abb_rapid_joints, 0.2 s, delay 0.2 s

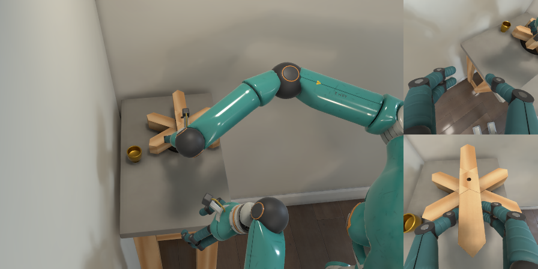R joints 125 37 -97 67 -108 101 32, 660 -197 77, 26 -64 -72, -93 -37 0, 32, tips 0 -25 145, 12 24 146, -12 24 146. L joints 100 65 -49 127 -118 89 -23, 541 111 150, 66 -16 -74, -25 -97 0, 54, tips 0 36 145, 12 -35 147, -12 -35 147. Torso joints 392. Base. Camera 417 574 1047, 15 -62 -77, -97 -24 0
T_ROB_R: MoveAbsJ [124.5,37.4,-97.4,67.4,-107.6,101.2,31.6], vmax, fine, tool0;
T_ROB_R: g_MoveTo 31.6;
T_ROB_R: Set_thumb [0.0,-24.5,144.9];
T_ROB_R: Set_index [11.5,24.1,146.3];
T_ROB_R: Set_middle [-11.5,24.2,146.2];
T_ROB_L: MoveAbsJ [99.5,65.3,-48.9,127.3,-118.3,88.7,-22.8], vmax, fine, tool0;
T_ROB_L: g_MoveTo 53.6;
T_ROB_L: Set_thumb [0.0,35.9,145.3];
T_ROB_L: Set_index [11.5,-35.0,146.8];
T_ROB_L: Set_middle [-11.5,-34.6,146.9];
Set_torso [392.5];
Set_base [0.0,0.0,0.0];

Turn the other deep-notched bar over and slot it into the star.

T_ROB_R: MoveAbsJ [123.7,37.1,-97.7,67.5,-108.0,100.7,32.3], vmax, fine, tool0;
T_ROB_R: g_MoveTo 16.6;
T_ROB_R: Set_thumb [0.0,4.3,132.0];
T_ROB_R: Set_index [11.5,1.1,138.3];
T_ROB_R: Set_middle [-11.5,1.4,137.5];
T_ROB_L: g_MoveTo 54.6;
T_ROB_L: Set_thumb [0.0,36.2,145.3];
T_ROB_L: Set_index [11.5,-34.9,146.8];
T_ROB_L: Set_middle [-11.5,-35.3,146.9];
Set_base [0.1,0.0,0.0];
